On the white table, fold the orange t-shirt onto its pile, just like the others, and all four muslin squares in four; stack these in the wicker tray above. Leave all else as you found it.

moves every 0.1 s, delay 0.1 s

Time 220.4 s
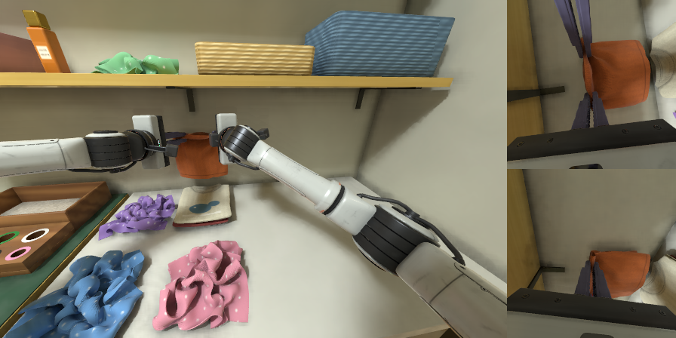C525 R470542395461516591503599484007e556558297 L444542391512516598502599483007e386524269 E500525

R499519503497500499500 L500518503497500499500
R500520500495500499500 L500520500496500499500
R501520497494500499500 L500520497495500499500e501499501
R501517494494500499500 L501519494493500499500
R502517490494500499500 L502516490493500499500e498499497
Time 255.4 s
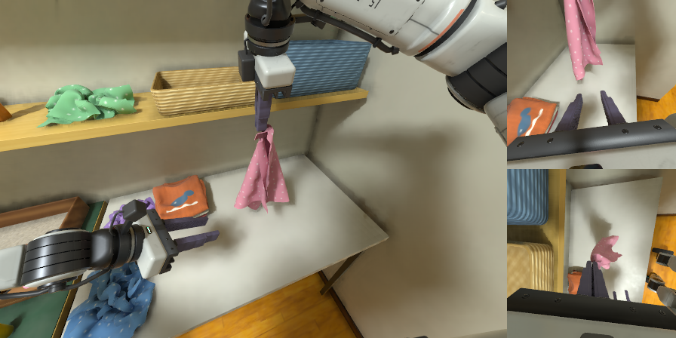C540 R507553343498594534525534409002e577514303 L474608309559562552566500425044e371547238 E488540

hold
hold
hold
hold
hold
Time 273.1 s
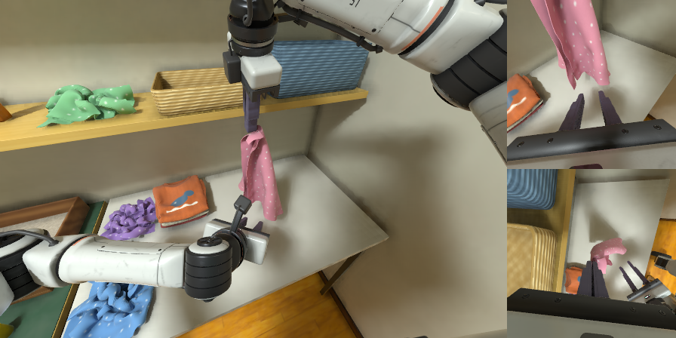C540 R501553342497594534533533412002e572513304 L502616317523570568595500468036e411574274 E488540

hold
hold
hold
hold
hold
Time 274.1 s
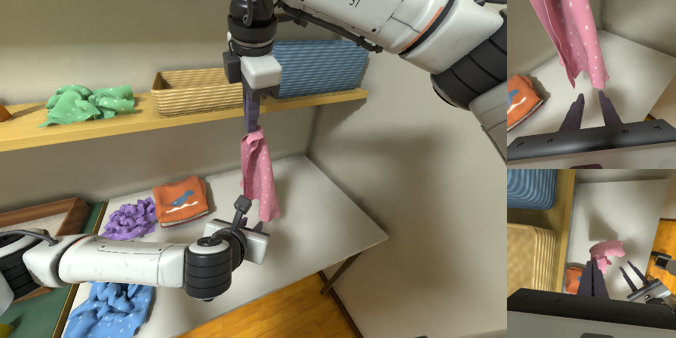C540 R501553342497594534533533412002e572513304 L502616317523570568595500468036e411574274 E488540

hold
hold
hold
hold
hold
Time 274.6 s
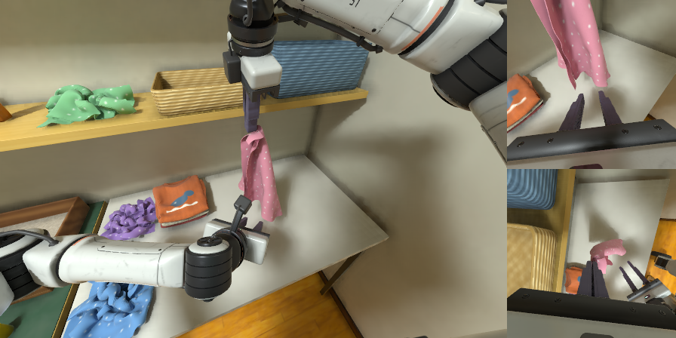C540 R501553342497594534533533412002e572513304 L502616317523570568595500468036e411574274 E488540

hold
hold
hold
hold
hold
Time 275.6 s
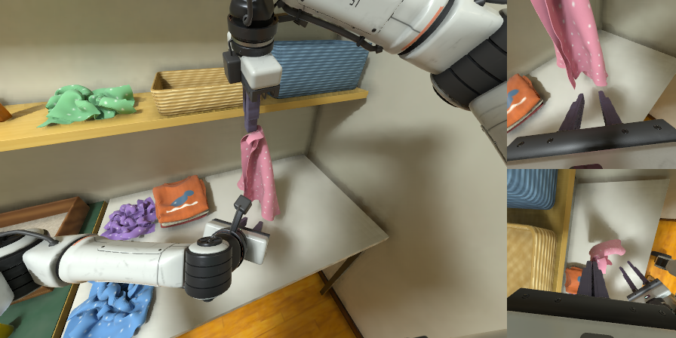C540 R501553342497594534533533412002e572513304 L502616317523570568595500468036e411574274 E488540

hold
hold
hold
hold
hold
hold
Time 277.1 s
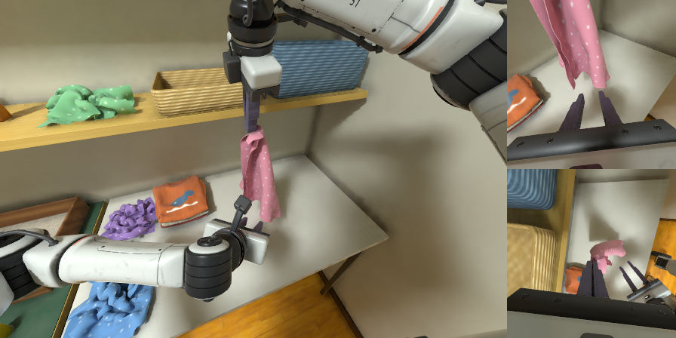C540 R501553342497594534533533412002e572513304 L502616317523570568595500468036e411574274 E488540

L494502500499494501495
L492504501498491501500
L490504503498488500488e510502504
L491504504498487500500e511494508
L492504506498488501500e512489510
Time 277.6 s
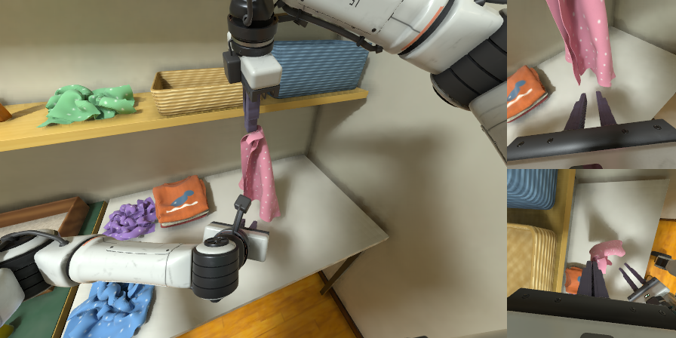C540 R501553342497594534533533412002e572513304 L499617317514571569598500481024e414575275 E488540

L493504508498489501500e512488510
L494504509498489500500e511487509
L496504511499491500500e511485509
L497503513499492500500e512484509
L498502512499493500500e509488507
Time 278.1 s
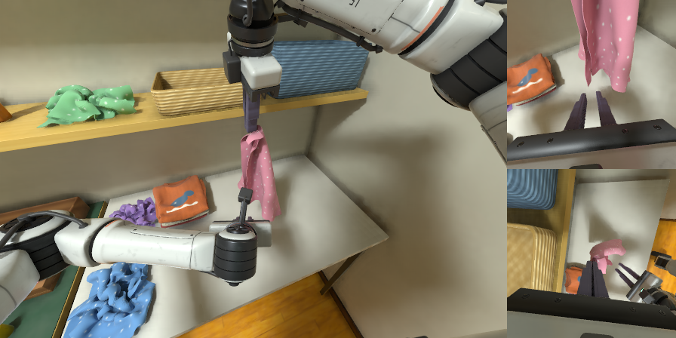C540 R501553342497594534533533412002e572513304 L495619322500573568600500501024e421568280 E488540

L499501509499496500500e506492504
Le503495502
L500500501
L500500500500500500500
hold
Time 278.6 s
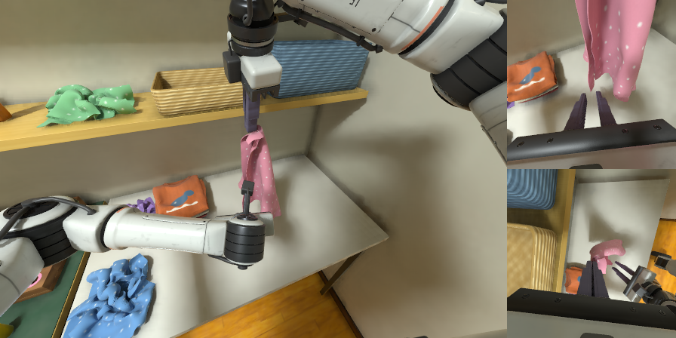C540 R501553342497594534533533412002e572513304 L495620326494574567600500509024e424564282 E488540

hold
hold
L499501503
L498501506
L497501509
L497502510
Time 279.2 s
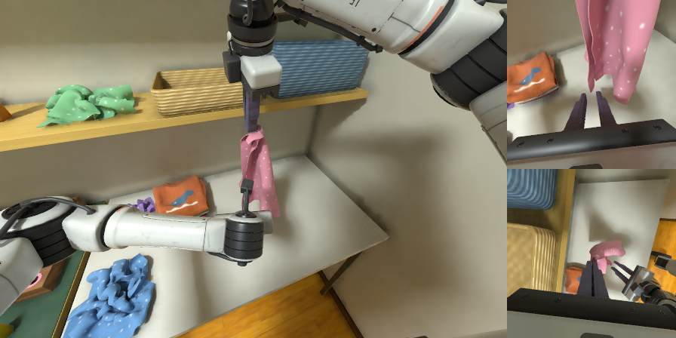C540 R501553342497594534533533412002e572513304 L494621328494574567600500509024e423564282 E488540

L497502508
L498501506500500500490
L499500503
L498500500500500500476
L497500499
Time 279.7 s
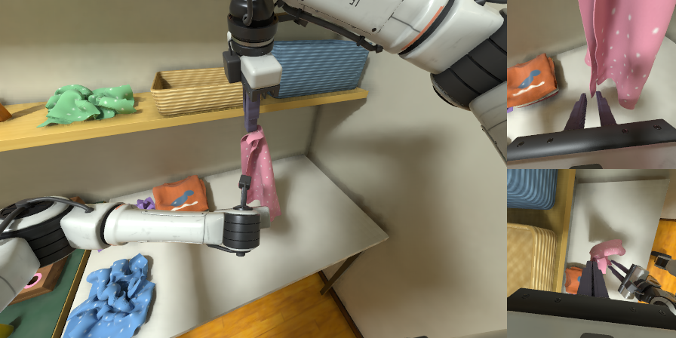C540 R501553342497594534533533412002e572513304 L493621331494574566600500509024e422564282 E488540

L498500499
L499500499
hold
hold
hold
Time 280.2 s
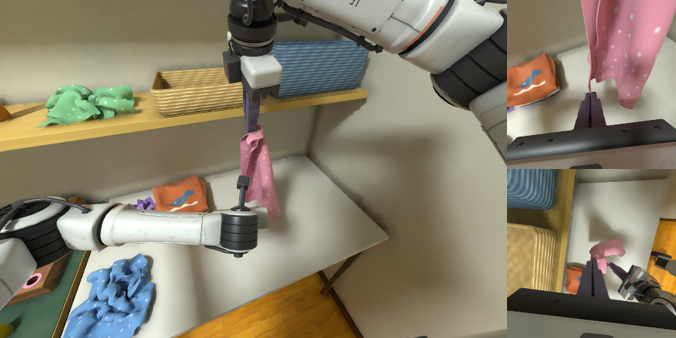C540 R501553342497594534533533412002e572513304 L492621331494574567600500509002e421563282 E488540

hold
hold
hold
hold
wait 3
R503501498 L496496495500503501500
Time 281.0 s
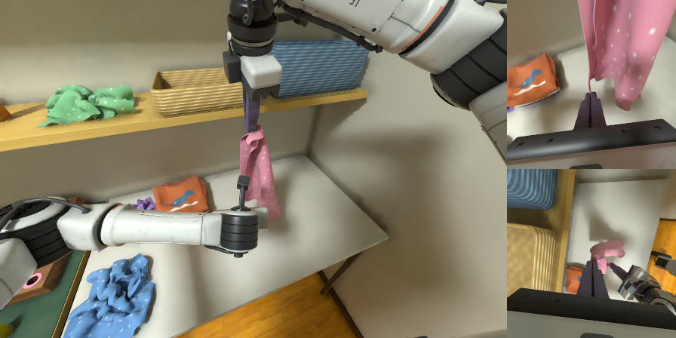C540 R501553342497594534533533412002e572513304 L492621331494574566600500509002e422564282 E488540

R508502496499499502500 L492491489499507503500
R512503495499499503500 L488487485498511505500
R515505494499499503500 L487484482497513506500
R515506493498499503500 L486483481497513507500
R515506492498499503500 L486482481497514507500
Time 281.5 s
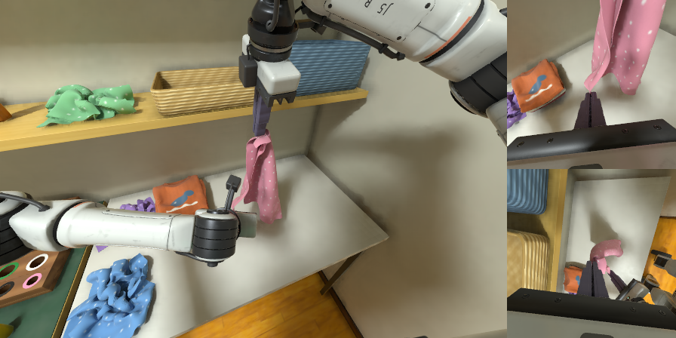C540 R506554340493594534533534412002e580516303 L487616324499576565600507494002e413558280 E488540

R515506492498499503500 L487482483497514507500
R515507492498499504500 L488482484498514507500
R514507492498499504500 L488482486498514507500
R514507492499499503500 L489482487497514507500
R513509492499499503500e511505496 L489482487497514507500e483477488
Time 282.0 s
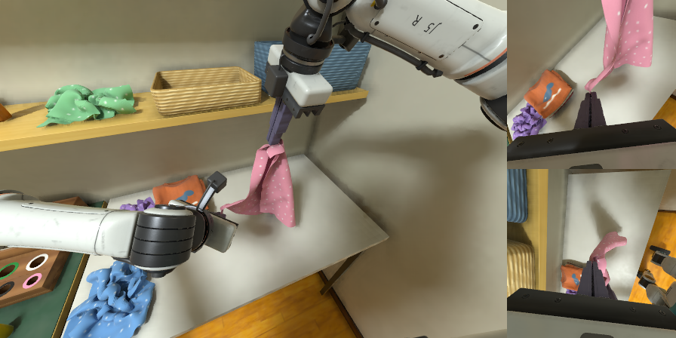C540 R515558335485594530532534412002e592521300 L479605314507579561591520464002e401548275 E488540

R514510492498499503500e521510492 L490481488497514507500
R514511492498499504500e523511490 L490481488497514507500
R513511492498499504500 L491481489497514506500
R512511492498499503500 L491481490497514506500
R512511492499499503500 L491482491497514507500
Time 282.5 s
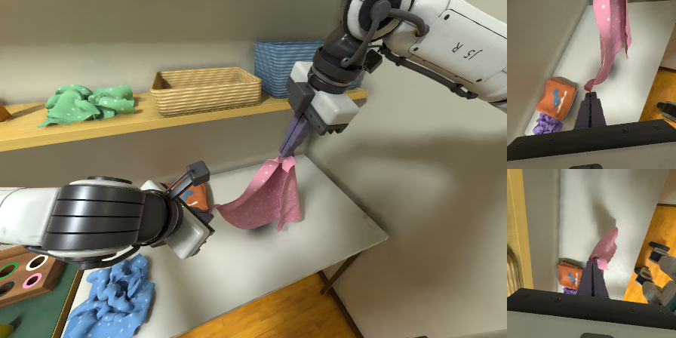C540 R522564331478594528532533411002e604526296 L474594308512583554575528440002e391537267 E488540

R511511493499499503500 L493481492497514507500
R510510493499498504500 L494480493497514507500
R510510493498498504500 L494480494497514507500
R509510493498499503500 L494480494497514507500
R508510493499499503500 L495480495498514507500
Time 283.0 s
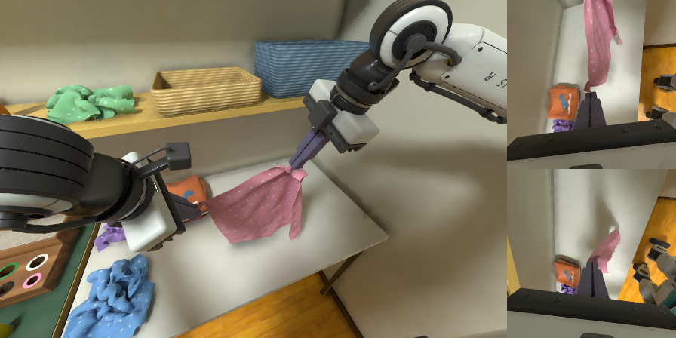C540 R528570327471592525532534412002e614532289 L470583304515587546552533421002e386529260 E488540

R508510493499499503500 L495481496498514506500e498486492
R506507495499499503500 L497485497498511505500e499489495
R504505497499500502500 L498489498498507504500
L499495499499504502500
hold
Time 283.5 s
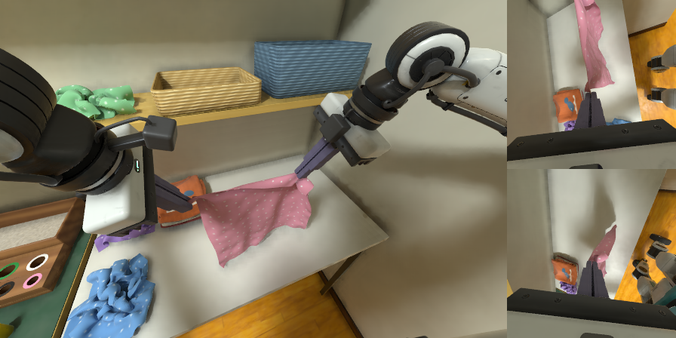C540 R531574324466591523531534411002e620536283 L468575302515590540531534411002e385524257 E488540

hold
hold
hold
hold
hold
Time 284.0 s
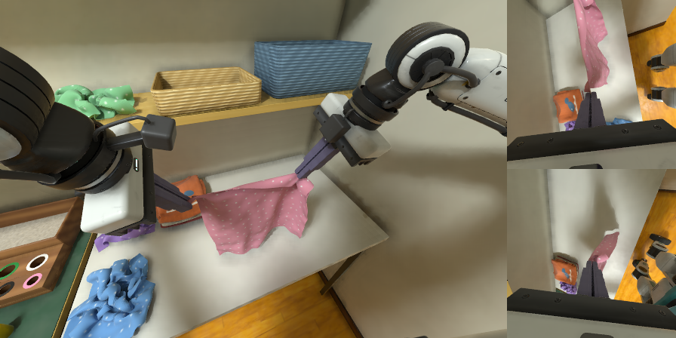C540 R531574324467591523531534411002e620536283 L468575302515590540531534411002e385524257 E488540

hold
hold
hold
hold
hold
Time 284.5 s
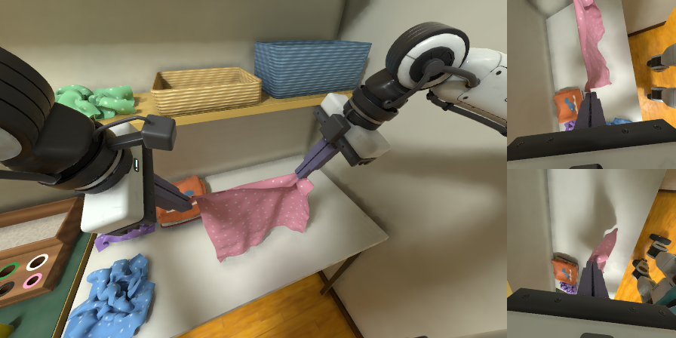C540 R531574324467591523531534411002e620536283 L468575302515590540531534411002e385524257 E488540

hold
hold
hold
hold
hold
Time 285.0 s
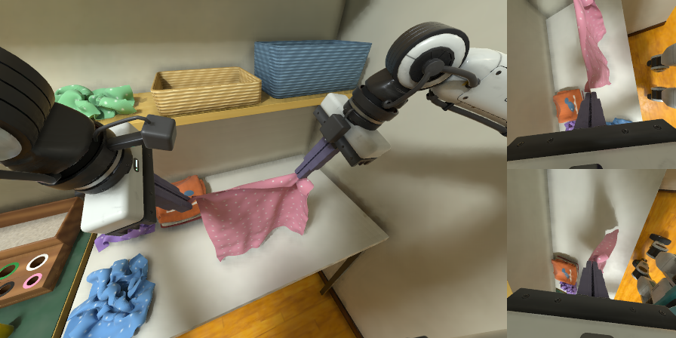C540 R531574324467591523531534411002e620536283 L468575302515590540531534411002e385524257 E488540

hold
hold
hold
hold
hold
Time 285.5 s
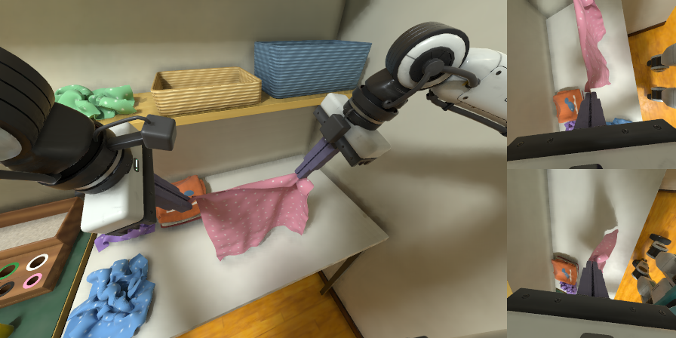C540 R531574324467591523531534411002e620536283 L468575302515590540531534411002e385524257 E488540

hold
hold
hold
hold
hold
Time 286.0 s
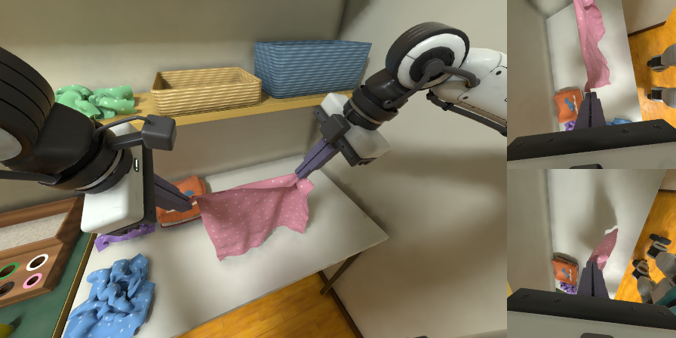C540 R531574324467591523531534411002e620536283 L468575302515590540531534411002e385524257 E488540

hold
hold
hold
hold
hold
hold
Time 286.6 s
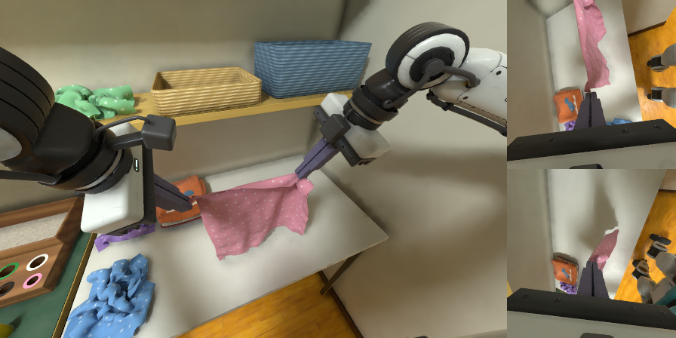C540 R531574324467591523531534411002e620536283 L468575302515590540531534411002e385524257 E488540

hold
hold
hold
R501500499 L500500499
R501500494 L500500493
R501501488499500500500 L500500487499500500500
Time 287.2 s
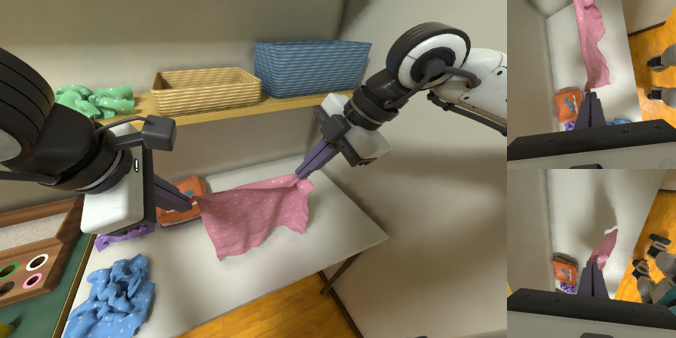C540 R531574323467591523531534411002e620536283 L468575301515590540531534411002e385524257 E488540

R501501483498500499500 L500501483498500500500
R501502482498500499500 L499502483498500499500
R500503488498500499500 L498503487498500499500
R498505494497500499500 L498505493497500499500
R497511499497500499500 L497510499
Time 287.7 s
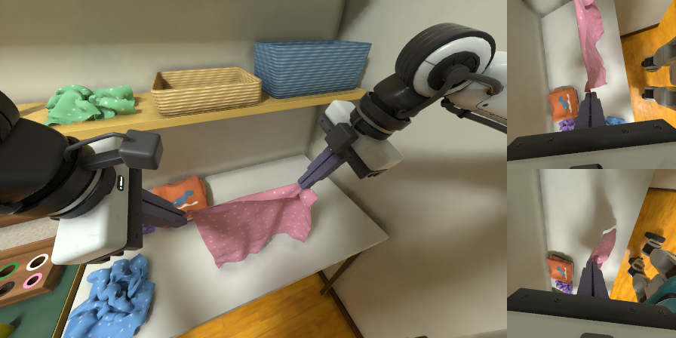C540 R531575316467592521532532411002e622536282 L468576294516591538531532411002e383524255 E488540

R496515503498500499500 L496515503498500499500
R496516506 L495517506
R496517508 L495517508499500500500
R496518512 L495517512
R495518517 L494518516501500501500
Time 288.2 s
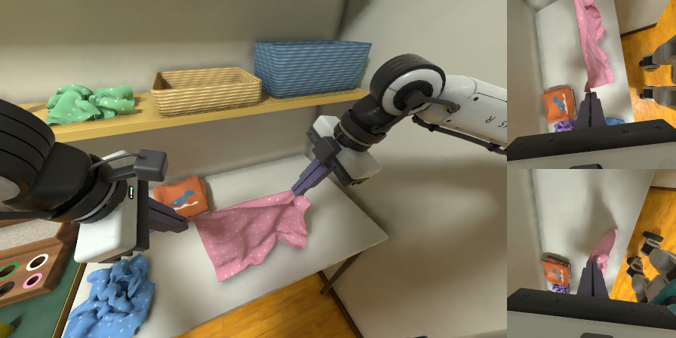C540 R529584318468593518532528410002e620539284 L465584296517592535532528409002e381529255 E488540

R494518520501500500500 L492518519
R493518521502500501500 L491517521502500500500
R493517522 L491517522502500500500e499507499
R493517522502500500500 L492517522502500501500e498507500
R493517522503500501500 L492517522503500501500
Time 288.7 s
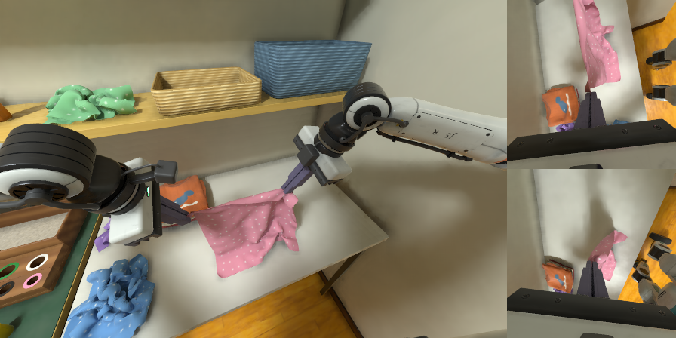C540 R525594330467593519532530410002e616543288 L461595307516592537531530410002e381535255 E488540

R493517521504501501500e496504504 L491517521504500501500
R493516521505501501500 L492516521505500502500
R492515521505500501500 L492515521504500502500
R493516521504500502500 L492515522504500501500
R493515521504500502500 L492515521504500501500
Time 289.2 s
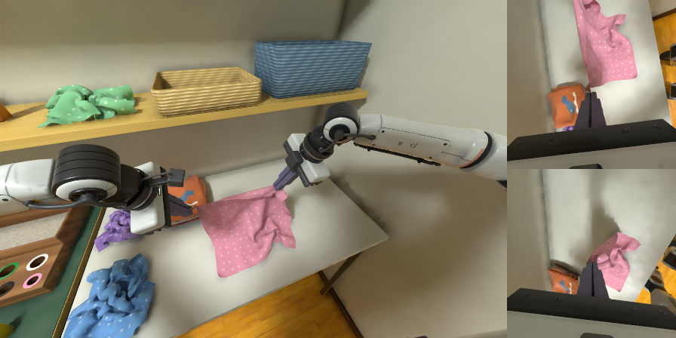C540 R521602340466591525532536412002e612546292 L458603318514590542531536412002e381540256 E488540

R493514521504500501500 L492514520504500501500
R493513520504501501500 L492513520505500501500
R493512520505501502500 L493512520505500502500
R494511519505500502500 L494511519505500502500
R494511518505500501500 L493510519505500501500
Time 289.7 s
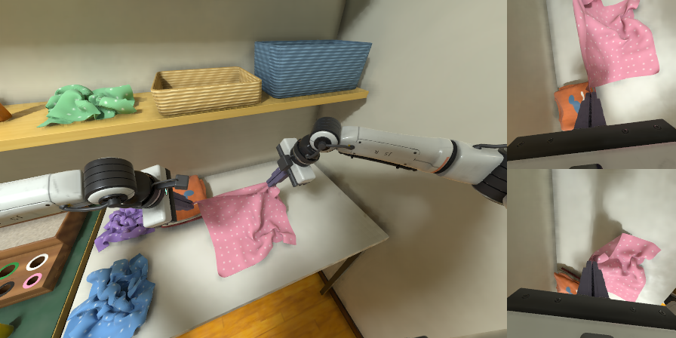C540 R517611353463587532530544416002e608551295 L453611330512586549529544415002e382545257 E488540

R494510518504500501500 L493510518504500501500
R495508514503500501500 L494507514503500501500e503502503
R497505509503501501500 L496505509503500501500e502500502
R499502504 L499502505
hold
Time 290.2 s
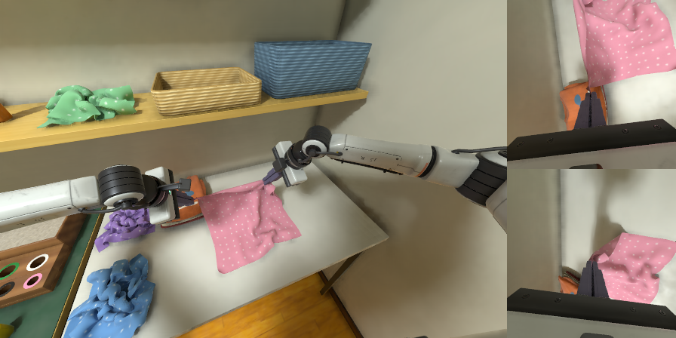C540 R514615360462584537529549418002e605554297 L450616338510583554528550418002e383548258 E488540

hold
hold
hold
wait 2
R503500502500499500500 L504498498
R507501503 L508496497500499500500
